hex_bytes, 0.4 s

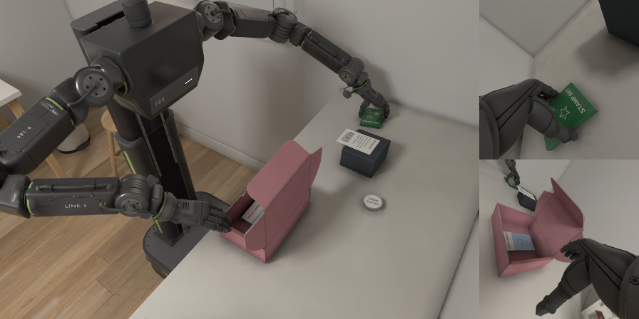R -145 703 481, 21 98 0, 98 -21 4, 81, tips 13 -15 101, 18 93 102, 3 94 103, -11 94 100, -24 93 83. L 410 853 1026, 2 100 3, -91 0 42, 67, tips 14 -1 105, 17 -82 106, 3 -79 105, -10 -78 102, -23 -77 91. Base. Camera 1665, -7 71 70, 100 9 0

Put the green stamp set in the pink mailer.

80380480080080080000080080080080080080080080080080080080080080080080C8235657FE8028395C6800800800800800800800800800800800800800800800800800800
